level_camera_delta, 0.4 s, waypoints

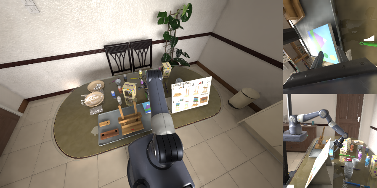R 84 789 564, 17 82 -55, -25 57 78, 46. Base. Camera 852, 0 78 63, 100 0 0

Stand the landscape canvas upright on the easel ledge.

R507526478495500498500
